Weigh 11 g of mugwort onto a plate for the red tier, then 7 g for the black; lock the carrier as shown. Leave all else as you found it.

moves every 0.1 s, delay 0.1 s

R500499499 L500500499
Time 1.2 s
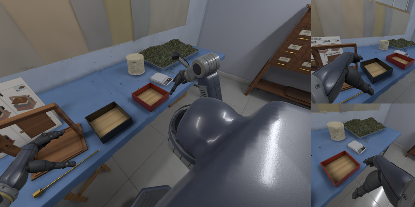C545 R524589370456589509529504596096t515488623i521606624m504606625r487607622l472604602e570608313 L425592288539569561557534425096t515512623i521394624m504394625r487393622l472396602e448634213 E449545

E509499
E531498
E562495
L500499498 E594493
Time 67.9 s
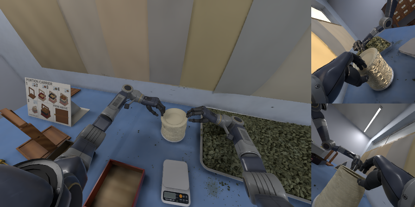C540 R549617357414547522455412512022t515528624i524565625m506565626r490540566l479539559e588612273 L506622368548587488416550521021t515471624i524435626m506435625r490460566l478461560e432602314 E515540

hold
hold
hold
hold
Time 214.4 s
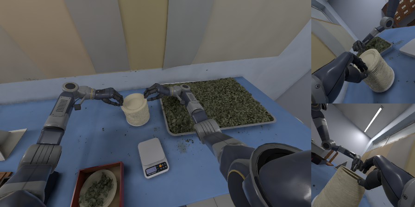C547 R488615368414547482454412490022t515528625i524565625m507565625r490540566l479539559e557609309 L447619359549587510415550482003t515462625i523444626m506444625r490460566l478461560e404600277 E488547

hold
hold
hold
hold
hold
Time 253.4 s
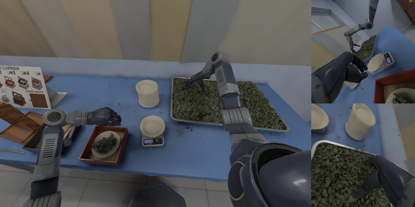C547 R566619391522597493420522555095t515492624i521602625m504602625r487602621l473598605e581592313 L451621327545586525415550483003t515463625i523444626m506444625r490460566l478461560e409624245 E488547

R494499502503498504500
R495500501503499504500
R495500501503499504500
R495499502503498504500
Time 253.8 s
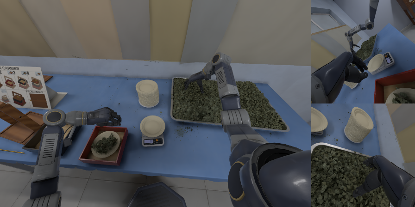C547 R564620392516599497417515554095t515492624i521602625m504602625r487602621l473598605e580594312 L451621327545586525415550483003t515463625i523444626m506444625r490460566l478461560e409624245 E488547

R495499502503498505500
R495500502503498505500
R495500502503499504500
R495500502503499504500
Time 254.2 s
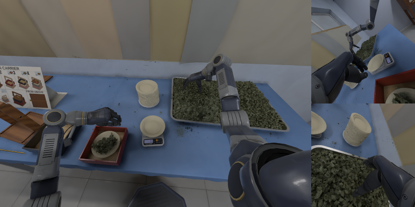C547 R561620394509600502415506552095t515492624i521602625m504602625r487602621l473598605e580595312 L451621327545586525415550483003t515463625i523444626m506444625r490460566l478461560e409624245 E488547

R495500502503498504500
R496500500502499503500
R498499499501500501500
R500499499
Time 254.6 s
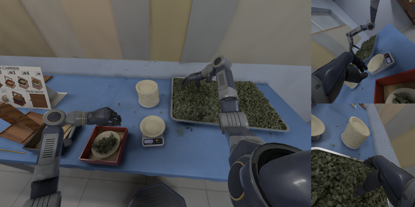C547 R559620395504600505414500551095t515492624i521602625m504602625r487602621l473598605e579597311 L451621327545586525415550483003t515463625i523444626m506444625r490460566l478461560e409624245 E488547

hold
hold
R500511499
R500523499
R500527499
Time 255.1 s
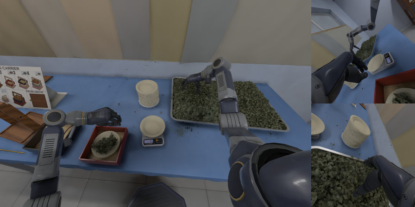C547 R560624395504600506414500551095t515492624i521602625m504602625r487602621l473598605e579598311 L451621327545586526415550483003t515463625i523444626m506444625r490460566l478461560e409624245 E488547

R500525499
R499523498
R499521498
R500519499
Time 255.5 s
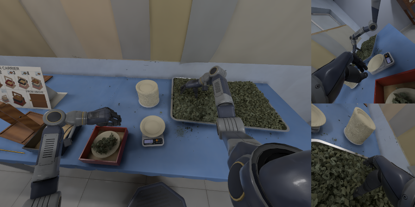C547 R559635395504600505414501551095t515492624i521602625m504602625r487602621l473598605e577602308 L451621327545586525415550483003t515463625i523444626m506444625r490460566l478461560e409624245 E488547

R500518499
R500518499
R500516499
R500510499
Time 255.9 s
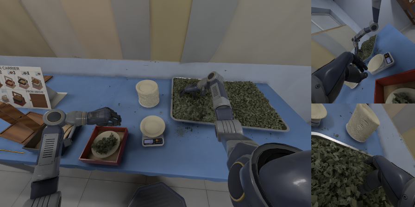C547 R560643395504600506414500551096t515491624i521602625m504602625r487602621l473598605e576605307 L451621327545586526415550483003t515463625i523444626m506444625r490460566l478461560e409624245 E488547

hold
Rt501501500i500499500
hold
hold
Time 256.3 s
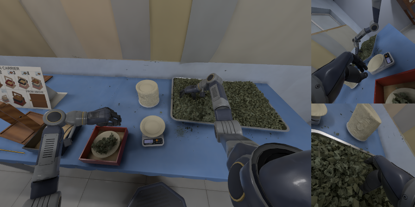C547 R560645395504600506414500551095t515492624i521602625m504602625r487602621l473598605e576605307 L451621327545586526415550483003t515463625i523444626m506444625r490460566l478461560e409624245 E488547

hold
hold
R500499498499500498500t500505500i500496500m500496500r500496500l499496502
R501499498498500497500t500506500i500494500m500495500r500494500l499494503
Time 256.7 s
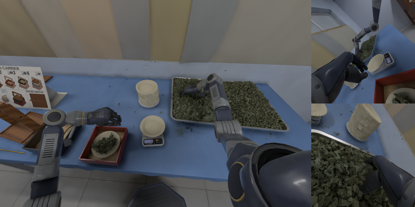C547 R560645395504600506414501551094t515493624i521601625m504602625r487602621l473598606e576605307 L451621327545586526415550483003t515463625i523444626m506444625r490460566l478461560e409624245 E488547

R502500498498500496500t500506500m500495500
R502500498498500496500t499506500i500495500m500495500r500494500l500496502
R501499498498500496500t499506500i500494500m500495500r500494500l500495501
R502499498498501496500t500506500i500494500m500495500r500494500
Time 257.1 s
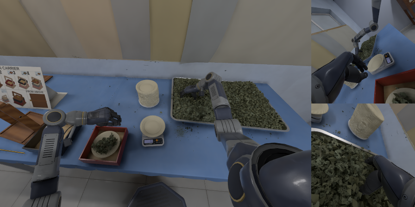C547 R561645395510599502414507551080t515500624i521594625m504595625r487595621l472591609e576604308 L451621327545586526415550483003t515463625i523444626m506444625r490460566l478461560e409624245 E488547

R502499498498501497500t500506500i500494500m500495500r500494500l500494500
R502500498498500497500t500506500i500494500m500495500r500494500l500494500
R502500498498500496500t500505500i500494500m500495500r500494500l500494500
R502499497497501496500t500505500i500494500m500495500r500495500l500494500
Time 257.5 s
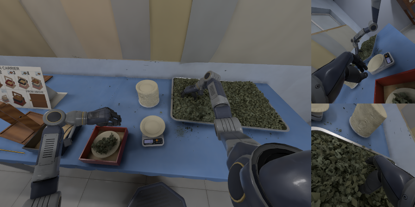C547 R562645394515599499415513551066t515507624i521587625m504589625r488587621l472583609e576603309 L451621327545586526415550483003t515463625i523444626m506444625r490460566l478461560e409624245 E488547

R502499497497501496500t500505500i500494500m500495500r500495500l500494500
R502500498498500496500t500505500i500495500m500495500r500495500l500494500
R501500498498500497500t500504500i500495500m500495500r500495500l500494500
R501499498498500497500t500504500i500495500m500495500r500495500l500494500
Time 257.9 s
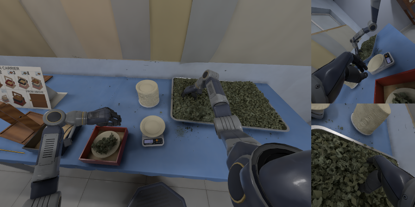C547 R563645393521598495416520551054t515513624i521580625m504583625r488581621l472576609e575602310 L451621327545586526415550483003t515463625i523444626m506444625r490460566l478461560e409624245 E488547

R502499498498500496500t500504500i500495500m500495500r500495500l500494500
R502500498498501496500t500504500i500495500m500495500r500495500l500494500
R502500497498501496500t500504500i500495500m500495500r500495500l500495500
R502499497498500496500t500504500i500496500m500495500r500495500l500495500
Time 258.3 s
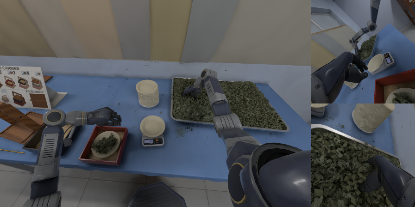C547 R564645393526596492418527551044t515517624i521575625m504577625r488575621l472569609e575600311 L451621327545586526415550483003t515463625i523444626m506444625r490460566l478461560e409624245 E488547

R502499498498500497500t500504500i500496500m500495500r500495500l500495500
R502499498498500497500t500504500i500496500m500495500r500495500l500495500
R502499498498500496500t500504500i500496500m500495500r500495500l500495500
R502500498498501496500t500504500i500495500m500495500r500495500l501495500
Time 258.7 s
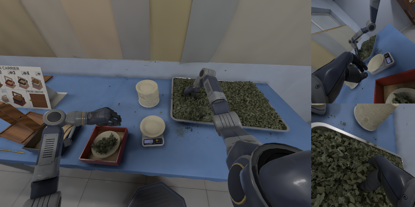C547 R565645392532594489420533550034t515522624i521570625m504571625r488569621l472563609e575599312 L451621327545586526415550483003t515463625i523444626m506444625r490460566l478461560e409624245 E488547

R502500497498501497500t500505500i500495500m500495500r500495500l501495500
R501500497498500497500t500505500i500495500m500495500r500495500l500495500
R501499498498500496500t500505500i500495500m500495500r500495500l500495500
R502499498498500496500t500505500i500495500m500495500r500495500l500495500
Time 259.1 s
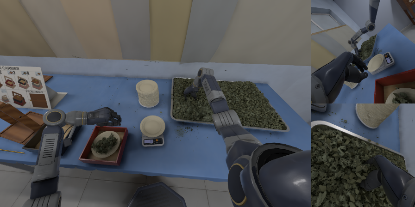C547 R565645391537592486422539549023t515527624i521565625m504565625r488563622l472557609e574598313 L451621327545586526415550483003t515463625i523444626m506444625r490460566l478461560e409624245 E488547

R502499498498500496500t500505500i500495500m500495500r500495500l500495500
R502500498498501497500t500505500i500494500m500495500r500495500l500495500
R502500497498501497500t500505500i500494500m500495500r500495500l500496500
R502500497497500496500t500506500i500494500m500495500r500495500
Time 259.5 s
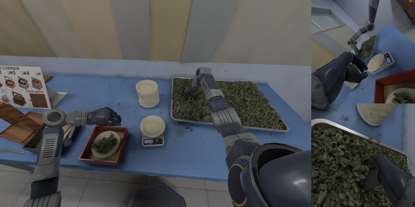C547 R567645391541589482425544548013t515532625i521559626m504559626r488557622l472551609e573596314 L451621327545586525415550483003t515463625i523444626m506444625r490460566l478461560e409624245 E488547

R502499498497500496500t500506500i500493500m500495500r500495500
R502499498498500497500t500506500i500493499m500494500r500494500
R501500498499500498500t500507500i500491498m500494500r500494500
Rt500507500m500494500r500495499
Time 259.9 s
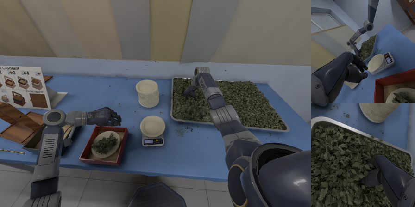C547 R568645390546586479427550547000t515537625i521552626m504553626r487551622l472549609e572594316 L451621327545586525415550483003t515463625i523444626m506444625r490460566l478461560e409624245 E488547

R500499498t500508499m500494499
Rt500508499i500498499m500498499
Rt501512496i499494498m500497498r500499500
Rt503522491i498488495m500494497
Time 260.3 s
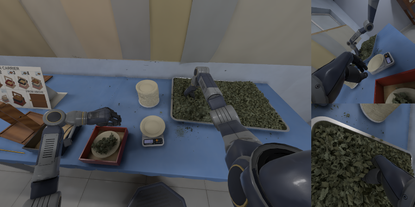C547 R568645390546586479427551547000t514540626i521549625m504549626r487548621l472549609e572594316 L451621327545586526415550483003t515463625i523444626m506444625r490460566l478461560e409624245 E488547

Rt504534485i498483492m501489495
Rt506534484i498482491
R500498499i499481491
R500491499e503494502
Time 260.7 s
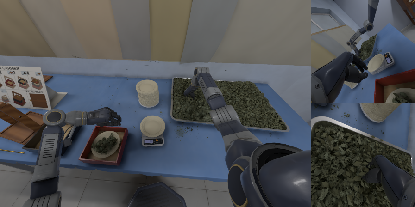C547 R568645390546586479427551546000t514546624i522550626m507550627r487547622l472549609e572594316 L451621327545586525415550483003t515463625i523444626m506444625r490460566l478461560e409624245 E488547

R500483499m498488493
R500478499
R500477498
R500478498
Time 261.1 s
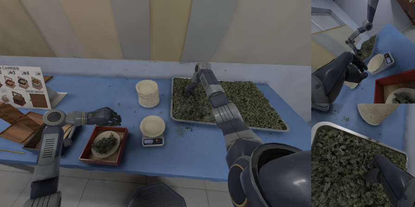C547 R567638390547586479427550546000t514546625i522551626m507550627r487547622l472549609e573592316 L451621327545586525415550483003t515463625i523444626m506444625r490460566l478461560e409624245 E488547

R500479499
R500479499
R499479498
R496481496
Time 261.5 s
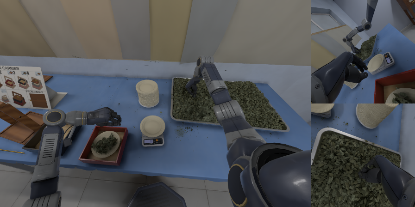C547 R568628390546586479427550547000t514546625i522551626m507550627r487547622l472549609e574588318 L451621327545586525415550483003t515463625i523444626m506444625r490460566l478461560e409624245 E488547

R493485493
R490489490
R487492488
R485494486
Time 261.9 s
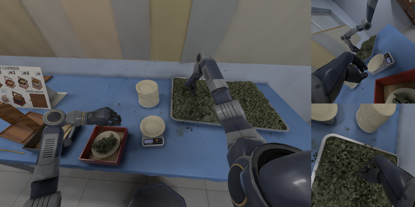C547 R564622387546586479427550547000t514546624i522551626m507550627r487547622l472549609e574588318 L451621327545586525415550483003t515463625i523444626m506444625r490460566l478461560e409624245 E488547

R485495486
R490497491
hold
hold
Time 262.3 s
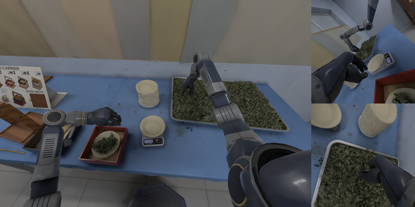C547 R559621383547586479427550547000t514547624i522550626m507550627r487547622l472549609e574592316 L451621327545586525415550483003t515463625i523444626m506444625r490460566l478461560e409624245 E488547

hold
hold
hold
hold
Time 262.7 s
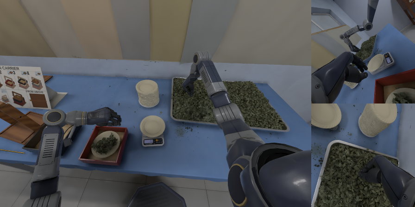C547 R559621383546586479427551547000t514547624i522550626m507550627r487547622l472549609e574592316 L451621327545586525415550483003t515463625i523444626m506444625r490460566l478461560e409624245 E488547

hold
hold
hold
hold
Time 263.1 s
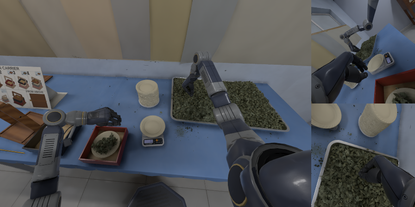C547 R559621383546586479427551547000t514547624i522550626m507550627r487547622l472549609e574591316 L451621327545586526415550483003t515463625i523444626m506444625r490460566l478461560e409624245 E488547

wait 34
R489502490
R478506481
R475507477
R475506478e497515492
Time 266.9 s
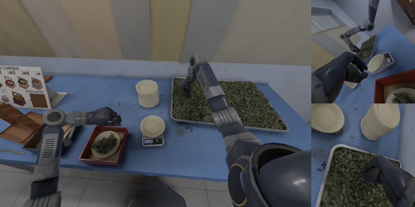C547 R553623378546586479427550547000t514547624i522550626m507550627r487547622l472549609e573595314 L451621327545586525415550483003t515463625i523444626m506444625r490460566l478461560e409624245 E488547

R475507478
R475507478
R475507478
R475507479
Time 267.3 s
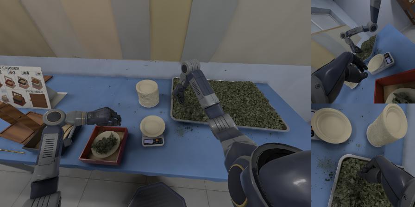C547 R542626368547586479427550547000t514547624i522550626m507550627r487547622l472549609e571602311 L451621327545586525415550483003t515463625i523444626m506444625r490460566l478461560e409624245 E488547

R474507479
R474506479
R473506480
R471507481
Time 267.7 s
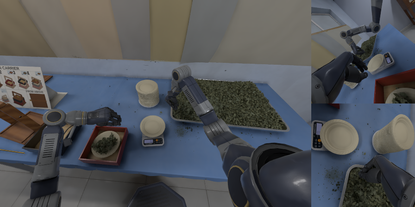C547 R530629359547586479427550547000t514547624i522550626m507550627r487547622l472549609e567608308 L451621327545586525415550483003t515463625i523444626m506444625r490460566l478461560e409624245 E488547

R470506482
R471506482
R471506481
R470506481
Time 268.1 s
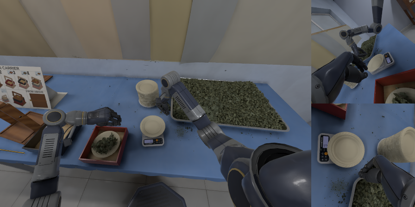C547 R517632351547586479427551547000t514547624i522550626m507550627r487547622l472549609e561612306 L451621327545586525415550483003t515463625i523444626m506444625r490460566l478461560e409624245 E488547

R470506481e488502499
R471507482
R472507482
R474506483501500501500
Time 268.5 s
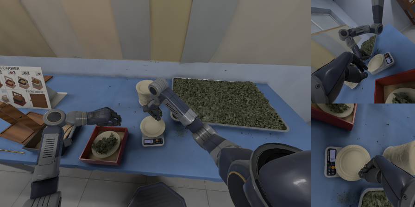C547 R503636343547586479427551546000t514547624i522550626m507550627r487547622l472549609e555613305 L451621327545586526415550483003t515463625i523444626m506444625r490460566l478461560e409624245 E488547

R480506487502500504500
R487508490504500507500
R494509494506499509500
R500510497506499511500
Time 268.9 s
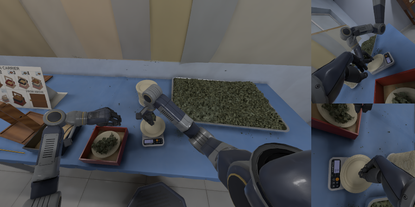C547 R495639338541590483424543548000t514547624i522550626m507550627r487547622l472549609e552617302 L451621327545586525415550483003t515463625i523444626m506444625r490460566l478461560e410624245 E488547

R502510498507499512500
R503509498507499511500
R502505498504500507500
hold
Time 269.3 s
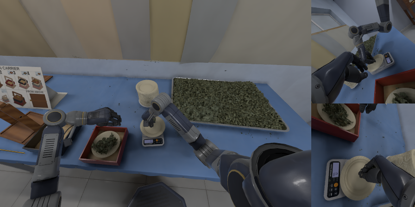C547 R495644338525596493418526551000t514547624i522550626m507550627r487547622l472549609e557624291 L451621327545586526415550483003t515463625i523444626m506444625r490460566l478461560e409624245 E488547

hold
hold
hold
L501499499
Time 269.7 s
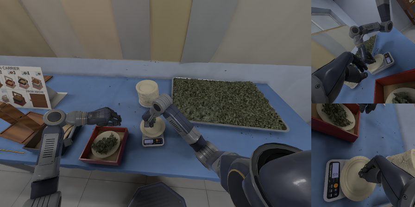C547 R495644338525597493418525551000t514547624i522550626m507550627r487547622l472549609e558625290 L451621327545586525415550483003t515463625i523444626m506444625r490460566l478461560e409624245 E488547

R502499500
hold
hold
R500500499
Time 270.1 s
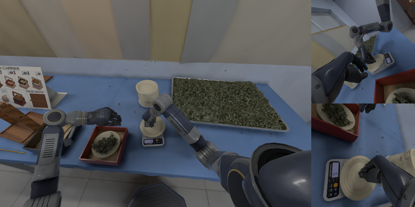C547 R495644338525597493418525551000t514547624i522550626m507550627r487547622l472549609e558625290 L451621327545586526415550483003t515463625i523444626m506444625r490460566l478461560e409624245 E488547

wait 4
Rt504528486i497481491m498489493r500501500l500501500
Rt503514493i499494497m498497496r500506501l499506501
Rt502492499i500506499m499509498r499516502l499512501
Rt502484500i499513500m500514499r500512500l500514500
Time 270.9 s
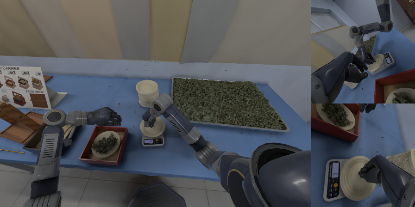C547 R495644338525597493418525551000t514548623i522552626m504551626r487551622l472553610e558625290 L451621327545586526415550483003t515463625i523444626m506444625r490460566l478461560e409624245 E488547

Rt502484501i499511500r501507499
Rt500487501i499508500r501505499l501506499
Rl501504500
Rm500501500
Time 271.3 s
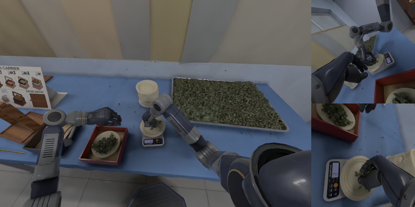C547 R495644338525597493418525551018t515531624i521563625m504564625r488563622l472565609e558625290 L451621327545586526415550483003t515463625i523444626m506444625r490460566l478461560e409624245 E488547

Rl500501500
hold
hold
hold
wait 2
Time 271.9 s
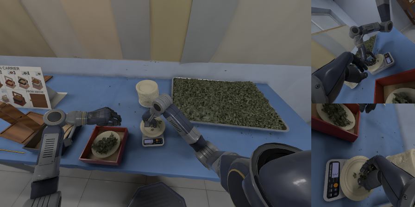C547 R495644338525597493418525551020t515529624i521564625m504564625r488564622l472567609e558625290 L451621327545586526415550483003t515463625i523444626m506444625r490460566l478461560e409624245 E488547

hold
R501499499t500493500i500508500m500508500r500508500l500508500
R501498499t500484500i500516500m500514500r500516500l500513500
R501497499t500478500i500523500m500520500r500523500l499522500
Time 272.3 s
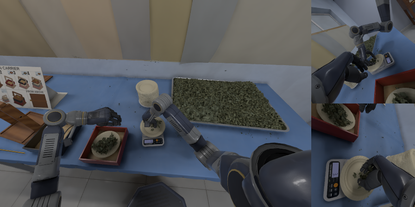C547 R495644338525597493418525551028t515525624i521568625m504569625r488569622l472571609e558625290 L451621327545586526415550483003t515463625i523444626m506444625r490460566l478461560e409624245 E488547

R500497500m500516500l500517499
R500497500i500509500m500510500
R501497499
R501497499
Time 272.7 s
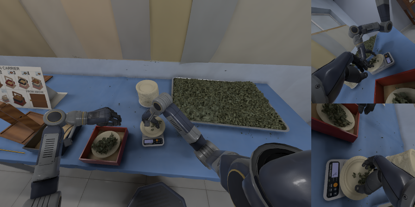C547 R495643338525597493418525551067t515506624i521588625m504587625r488589622l473588609e558625291 L451621327545586526415550483003t515463625i523444626m506444625r490460566l478461560e409624245 E488547

R501497499501500501500
R501496498504499506500
R502496498506499510500
R503496498507499511500
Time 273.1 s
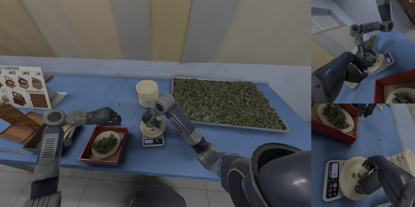C547 R495641338519598497416518551068t515506624i521588625m504588625r488589622l473588610e558626288 L451621327545586525415550483003t515463625i523444626m506444625r490460566l478461560e409624245 E488547

R504496498507499511500
R503496498507499511500
R503496498507499511500
R503496497507499512500
